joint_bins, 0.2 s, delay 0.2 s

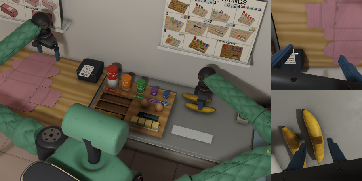R joints 104 43 -101 107 99 -85 -42, 751 -152 54, 0 0 -100, -97 -26 0, 50. L joints 83 95 -53 118 105 -115 27, 480 617 243, 0 0 -100, 0 100 0, 110. Torso joints 461. Camera -393 -442 1359, 58 35 -73, 52 -85 1

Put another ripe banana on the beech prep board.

128 128 124 128 127 132 128 117 128 128 128 128 128 128 128 255 127
